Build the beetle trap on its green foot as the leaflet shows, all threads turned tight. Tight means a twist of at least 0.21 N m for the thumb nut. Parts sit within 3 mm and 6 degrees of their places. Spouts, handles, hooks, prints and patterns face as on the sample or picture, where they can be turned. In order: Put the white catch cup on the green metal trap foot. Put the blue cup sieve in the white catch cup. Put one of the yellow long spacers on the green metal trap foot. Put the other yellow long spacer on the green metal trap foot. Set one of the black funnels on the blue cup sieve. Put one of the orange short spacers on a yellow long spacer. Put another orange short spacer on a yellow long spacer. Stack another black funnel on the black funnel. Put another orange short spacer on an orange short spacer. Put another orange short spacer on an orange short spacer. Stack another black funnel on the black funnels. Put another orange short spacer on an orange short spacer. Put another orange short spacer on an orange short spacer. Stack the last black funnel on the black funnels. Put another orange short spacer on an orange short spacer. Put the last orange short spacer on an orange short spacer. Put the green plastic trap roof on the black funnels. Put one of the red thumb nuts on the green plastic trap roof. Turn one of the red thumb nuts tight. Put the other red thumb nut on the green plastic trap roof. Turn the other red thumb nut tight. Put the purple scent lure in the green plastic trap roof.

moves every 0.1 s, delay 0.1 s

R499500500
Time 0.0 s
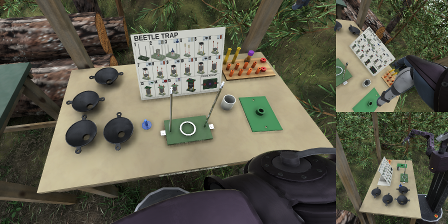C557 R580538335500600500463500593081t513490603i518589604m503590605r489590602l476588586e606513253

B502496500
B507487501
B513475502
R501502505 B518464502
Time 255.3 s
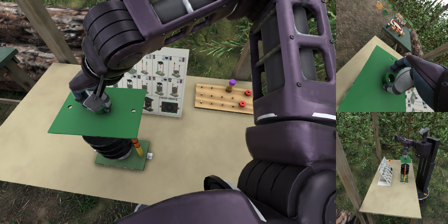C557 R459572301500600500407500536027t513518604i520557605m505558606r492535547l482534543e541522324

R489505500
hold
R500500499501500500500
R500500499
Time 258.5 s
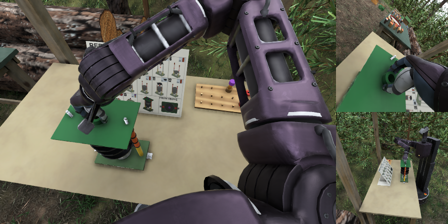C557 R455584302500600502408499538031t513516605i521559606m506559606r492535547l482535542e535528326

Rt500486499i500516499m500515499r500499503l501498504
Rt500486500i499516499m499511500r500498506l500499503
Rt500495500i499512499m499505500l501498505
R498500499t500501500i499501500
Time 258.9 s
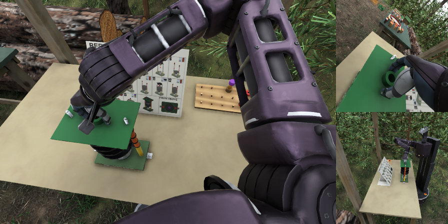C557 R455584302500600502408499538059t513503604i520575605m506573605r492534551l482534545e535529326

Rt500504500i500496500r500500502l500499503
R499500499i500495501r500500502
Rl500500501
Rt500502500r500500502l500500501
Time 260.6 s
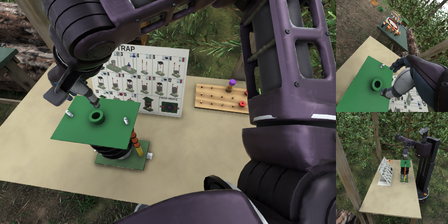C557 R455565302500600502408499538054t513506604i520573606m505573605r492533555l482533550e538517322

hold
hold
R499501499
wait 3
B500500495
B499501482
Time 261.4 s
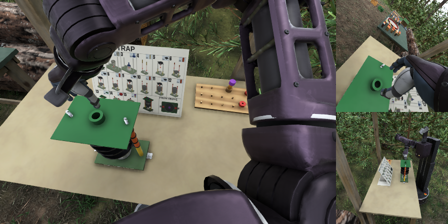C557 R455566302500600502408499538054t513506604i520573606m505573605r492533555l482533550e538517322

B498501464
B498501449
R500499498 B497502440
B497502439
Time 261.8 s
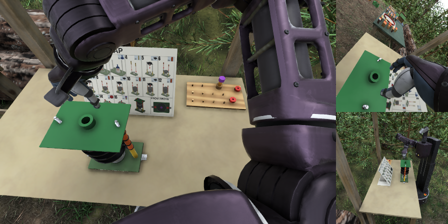C557 R455566302500600502408500538054t513506604i520573606m505573605r492533555l482533550e540517321

B498501447
B498501461
B499501479
hold
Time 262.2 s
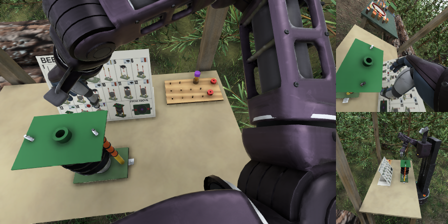C557 R455566302500600502408499538054t513506604i520573606m505573605r492533555l482533550e537517322

hold
hold
hold
hold
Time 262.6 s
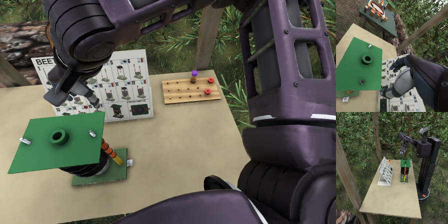C557 R455566302500600502408500538054t513506604i520573606m505573605r492533555l482533550e537517322

hold
R500500500
R505500504500502500500
R513502510500505500500
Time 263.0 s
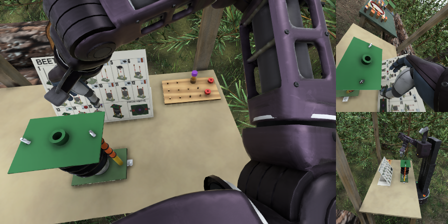C557 R456566302500600502408499539054t513506604i520573606m505573605r492533555l482533550e539517322

R527507520500509500500
R538513529500512500500
R546522536500515500500
R548530538500516500500e551525496
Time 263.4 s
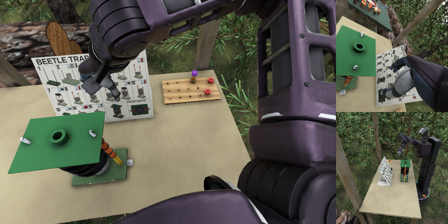C557 R470571313500600502415499553054t513506604i520573606m505573605r492533555l482533550e554523323

R547536537500516500500e550528493
R545538535500516500500e546529490
R545539535500516499500e543529487
R545538535500516499500e539528485
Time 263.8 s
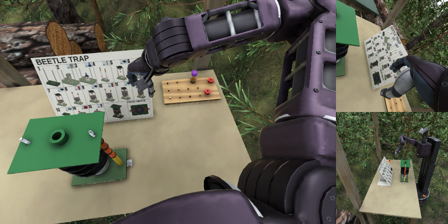C557 R489586328500600501429499570054t513506604i520573606m505573605r492533555l482533550e572534319

R545538536500516500500e538526482
R546538536500516500500e532523481
R546539536500516500500
R545538536500516500500
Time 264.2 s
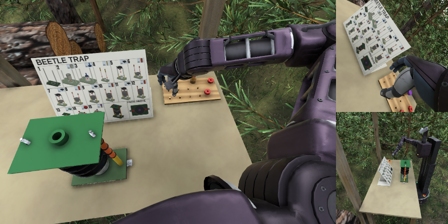C557 R507602343500600500446500584054t513506604i520573606m505573605r492533555l482533550e585545312

R545538536501516500500
R546539536501516499500
R546539536500516499500
R545538536500516500500
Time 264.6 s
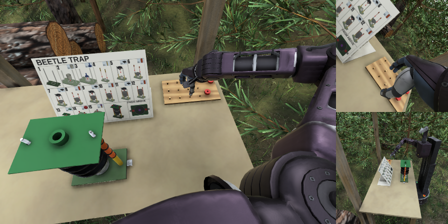C557 R526618357501600500466500594054t513506604i520573606m505573605r492533555l482533550e591551307

R545538537501516500500e500508500
R544538536501515500500
R542535535500514500500
R538532531500513500500
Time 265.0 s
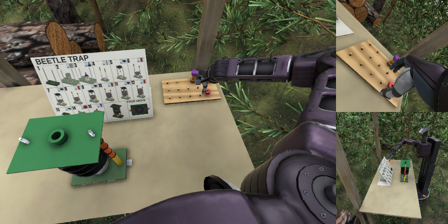C557 R544633372500600499486501599054t513506604i520573606m505573605r492533555l482533550e589554308

R528523523501510500500
R517515515501507500500
R507506507
hold
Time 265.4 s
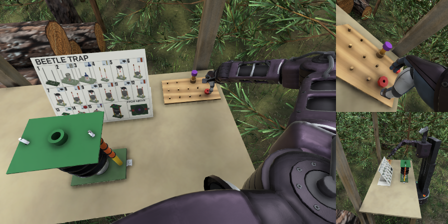C557 R553640379500600500497500600054t513506604i520573606m505573605r492533555l482533550e586558310

hold
hold
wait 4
R499503499t500506500i500496500m500495500
R499509500
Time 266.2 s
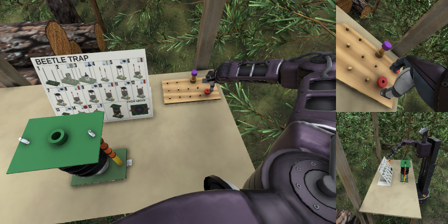C557 R553640379500600500497500600054t513506604i520573606m505573605r492533555l482533550e586558310

R499517500i500496500m500495500
R499521500t500505500i500496500m500495500
R500519499t500504500i500495500m500495500
R500514499t500504500i500495500m500495500
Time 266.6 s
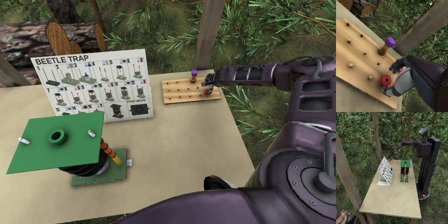C557 R553647379500600500497500600042t513512604i520568606m505566605r492533555l482533550e584562312

R499507499t500504500i500495500m500495500
R499502499t500504500i500494500m500495500
Ri500494500m500495500
Rt500504500i500494500m500495500
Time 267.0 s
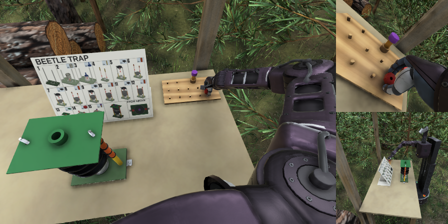C557 R553650379500600500497500600031t513517604i520561606m505560605r492533555l482533550e583564312

Rt500504500i500494500m500495500
Rt500499500i500494500m501500500
Rt500505499i500497499m500498499
R500498499t501517496i499493498m500493497r500501498l501501499
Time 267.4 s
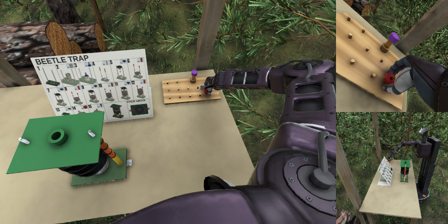C557 R553650379500600500497500600027t513517605i520556606m505558606r492533555l482533550e583564312

R500492499t503528491i498489496m499488495r500500497l501500498
R499482499t502522494i499490497m500491497e504487500
R495467496500498500500t502521494i499488497m500489497r500500498l501500498e511479495
R489455490500494500500t502521494i498488496m500489496r500500498l500500498
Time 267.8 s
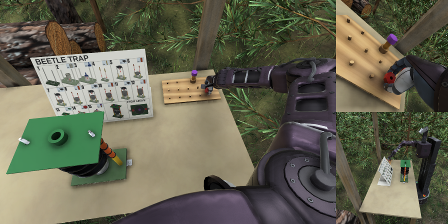C557 R553645379500600500497500600024t513520604i520556606m505556605r492533553l483533548e585559311

R479448480500488500500t502522493i498488496r500500498
R470447472500483500500t503525491i498487495m499488495r500500498l500500498
R465447467500480500500t503528490i498486495m499487495r500500498
R463448466499480500500t504529489i498485495m499486494r500500498l500501498
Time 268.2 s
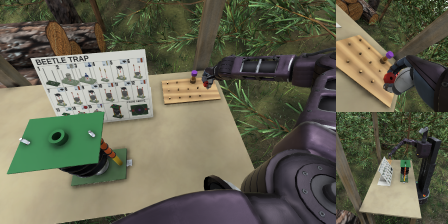C557 R544626371500600501479500598023t513520604i521555605m505556605r492534551l482533546e593551305

R463448466499479500500r500500498
R463448466499479500500
R463448466500479500500r499501499l500501499
R463448466500479500500e500484499
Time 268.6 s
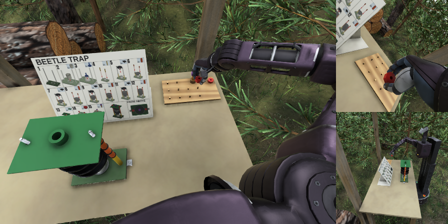C557 R530605358500600500453500588023t513520604i521556605m505556605r492533549l482534544e596546301

R463448466499479500500e498482502
R463448467499479500500i496484494r500501499l500501499e493480506
R462450465499478500500
R460452464499478500500
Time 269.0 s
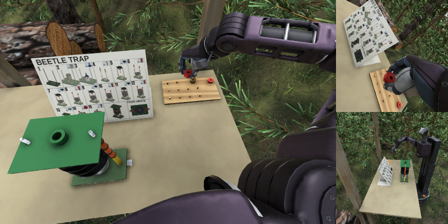C557 R516584345500600500430500571023t513520604i520556605m505556605r491535548l482535543e594539303

R456461460499478500500
R452471457500478500500
R448485453500478500500
R448496452499478501500r500501499e463481522
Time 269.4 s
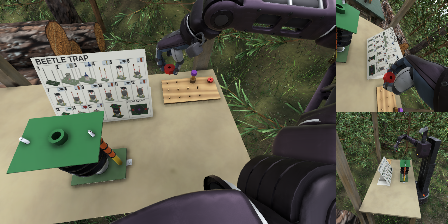C557 R499570329501600501412500547023t513520604i519556605m505555605r492535547l482535543e583530311

R447504451499478501500
R447507451499479501500
R446508451499479500500
R447508452499480500500e438491519
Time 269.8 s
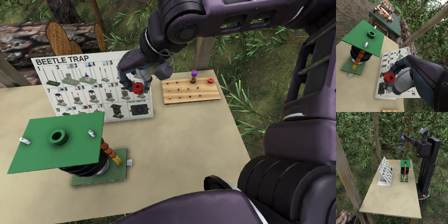C557 R478572310500600500402500519023t513520604i519556605m505555605r492536547l482535543e563524320

R450508454500480501500e437492513
R455507458500482501500
R466505468500487501500
R478503479499492501500t502528489
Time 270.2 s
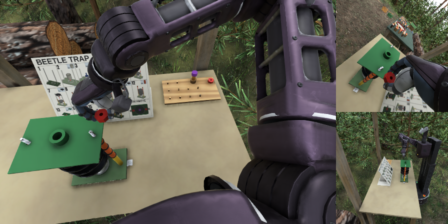C557 R460575293501600501400501493023t513520604i519556605m505555605r492536547l482535543e541522324

R489501490499496501500
hold
R499500499
R499500499
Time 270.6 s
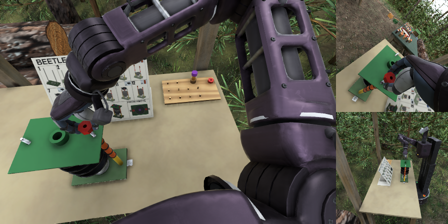C557 R456575289500600500401500488023t513520604i519556605m505555605r492536547l482535543e537523325

hold
R498502500
R497506501
R497508501
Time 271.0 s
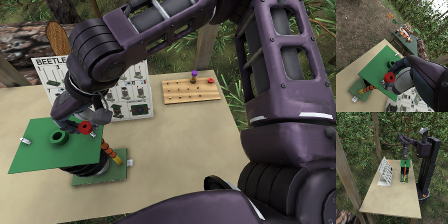C557 R455576290500600500401500488023t513520604i519556605m505555605r492536547l482535543e537523325

R497508500
R499508499t501528490m500487495
R499509498
R500508498
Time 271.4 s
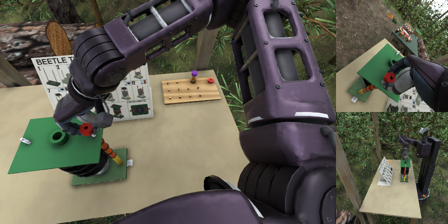C557 R455579290499600500401499488023t512520604i519556605m504555605r492536547l482535543e536525326

R500508499
hold
hold
Ri498482494m500486494
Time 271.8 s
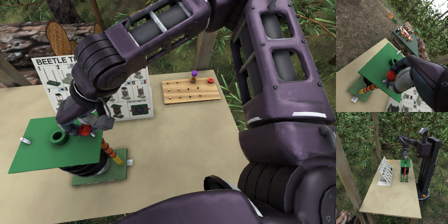C557 R455581290500600500401500488000t511536600i518543601m505545601r492536547l482535543e536526326

Rt504513495i500495500m500496499
R497498498t504513495i500494499m500496499
R498491498t504514494i500495498
R501484500
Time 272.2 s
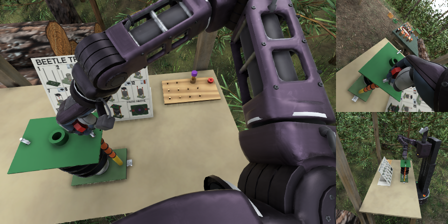C557 R455579290500600500401500488000t512537600i518542602m505544601r492536547l482535543e536525325

R508481506498501501500t504517492i499492497m500492497
R521484515495503502500i498490497e537500498
R537491527490506503500e559513497
R549501536487508504500t502511495i498491497m498493497e574529493
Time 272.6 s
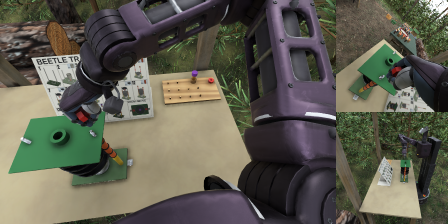C557 R463573296497600493400497492000t513539600i518543604m506543602r492536546l482535543e550526325

R554513539484509506500t502508497i500493497m498495498e579539485
R551526537484509507500
R543541531484509507500t503512495i499492497m500494498
R535553526485508507500t503515493i498491496m500493497
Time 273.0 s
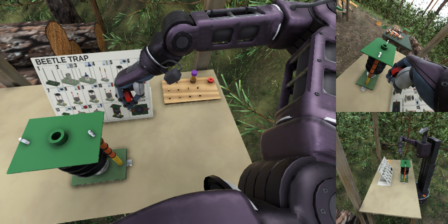C557 R482582310486595472401487507000t512538601i519542604m504542603r492536546l482535543e577542317

R529562521486508507500t503517491i497490495m500492495
R526565519487508507500t503517491i497489495m500491495
R524566518488508507500t503518491i497487494
R524567518487508508500e507535487
